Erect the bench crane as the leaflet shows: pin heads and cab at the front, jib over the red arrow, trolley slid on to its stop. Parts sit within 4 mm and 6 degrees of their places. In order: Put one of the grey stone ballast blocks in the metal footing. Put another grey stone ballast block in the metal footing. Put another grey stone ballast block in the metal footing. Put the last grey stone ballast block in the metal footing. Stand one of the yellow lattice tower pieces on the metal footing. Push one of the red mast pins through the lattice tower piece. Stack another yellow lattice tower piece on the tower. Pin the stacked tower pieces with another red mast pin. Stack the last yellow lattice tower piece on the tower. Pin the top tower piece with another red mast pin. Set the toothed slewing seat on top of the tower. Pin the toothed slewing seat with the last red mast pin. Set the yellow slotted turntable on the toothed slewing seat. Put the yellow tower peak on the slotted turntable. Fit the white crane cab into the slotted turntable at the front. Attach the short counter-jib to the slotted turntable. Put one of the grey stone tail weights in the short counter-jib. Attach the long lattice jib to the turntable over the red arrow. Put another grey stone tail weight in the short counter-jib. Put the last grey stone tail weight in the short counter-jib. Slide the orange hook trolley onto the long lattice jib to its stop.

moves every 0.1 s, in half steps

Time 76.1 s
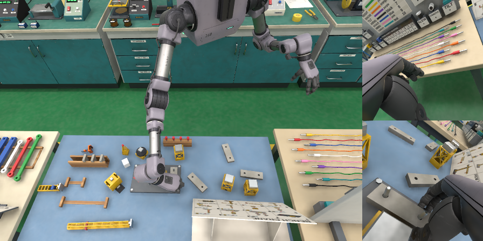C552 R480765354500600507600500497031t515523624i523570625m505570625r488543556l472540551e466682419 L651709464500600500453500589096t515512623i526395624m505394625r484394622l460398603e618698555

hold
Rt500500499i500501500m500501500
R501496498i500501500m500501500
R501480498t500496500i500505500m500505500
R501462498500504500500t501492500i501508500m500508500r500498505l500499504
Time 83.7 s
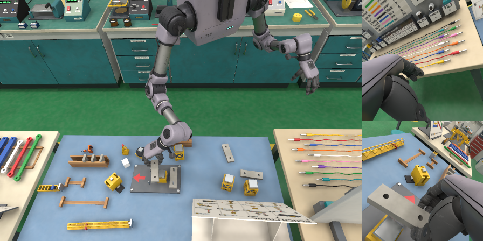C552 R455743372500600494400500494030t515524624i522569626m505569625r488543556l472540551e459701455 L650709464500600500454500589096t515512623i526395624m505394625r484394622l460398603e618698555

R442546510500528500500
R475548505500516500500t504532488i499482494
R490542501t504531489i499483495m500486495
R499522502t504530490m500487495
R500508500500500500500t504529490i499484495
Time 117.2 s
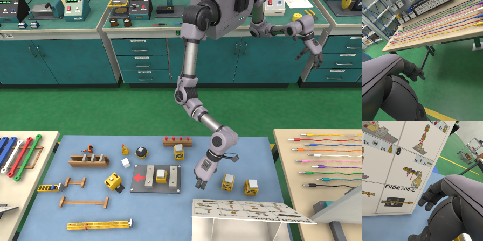C552 R521738347498600505440503420053t515512624i524581626m505581626r489540566l473538559e499695438 L675709511500600500432500574096t515512623i526395624m505394625r484394622l460398603e620699590

R606488498497460497500
R609490498497460497500
R610492500497460497500
R609494501497460497500
R609496501497460497500
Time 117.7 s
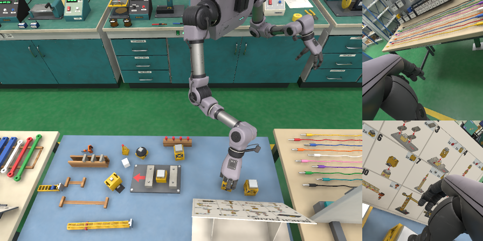C552 R549736346499600502472501404053t515512624i524581626m505581626r489540566l473538559e516698440 L675709511500600500432500574096t515512623i526395624m505394625r484394622l460398603e620699590

R599500500497464497500
R588502500497468497500
R562502501497476497500
R544500500497484497500
R521500501500492497500
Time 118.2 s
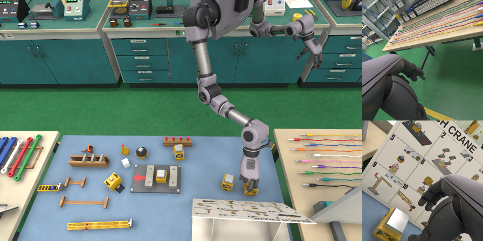C552 R567736346500600500494500400053t515512624i524581626m505581626r489540566l473538559e528697442 L674709511500600500432500574096t515512623i526395624m505394625r484394622l460398603e620699590

hold
hold
hold
R511516500
R523534499499500501500
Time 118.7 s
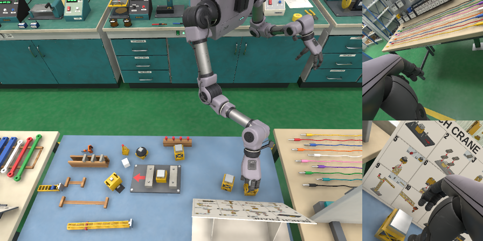C552 R569738346501600500495500400053t515512624i524581626m505581626r489540566l473538559e528697442 L674709511500600500432500574096t515512623i526395624m505394625r484394622l460398603e620698590

R527546501
R521548501t500502501i500498500m500498500
R513544498t500506501i500495500m500494500
R504536498t500509500i499492500m500491500
R500522500t500511500i499490500m500490500
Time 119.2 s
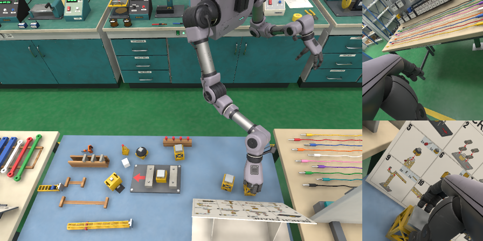C552 R573749346500600500495500400040t515519625i523574626m505573626r489540566l473538559e534696442 L675709511500600500432500574096t515512623i526395624m505394625r484394622l460398603e620699590

Rt500504500i499494500m500494500
Rt500498500i499495500m500499500
Rt501509498i500496499m500496498r500500499
Rt502519496i499493498m500492497r500500497l500500498
Rt502526493i499490497m500489496
Rt502524493r500500497l500500497
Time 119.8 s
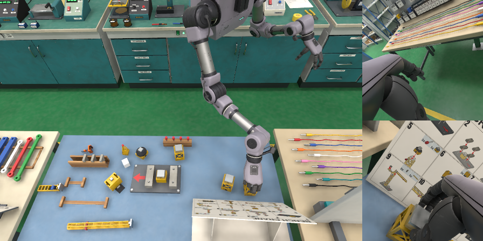C552 R573749346500600500495500400034t515521624i523571625m505570625r489540563l473538558e534696442 L675709511500600500432500574096t515512623i526395624m505394625r484394622l460398603e620698590

Ri499488497m500488496r500500497
R500496500t502523494l500500498
R500482500r500500497l500500498
R499462499500502500500
R494442495500512500500r500501497l500501498
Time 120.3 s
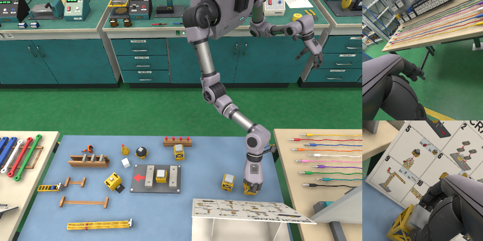C552 R572746346500600500494500400034t515522624i523570625m505570625r489540559l473538554e533696442 L674709511500600500432500574096t515512623i526395624m505394625r484394622l460398603e620698590

R488432492503522500500
R480432486503528500500
R471436484503534500500r500501499l500501498
R468442484503536500500
R468444484503538500500
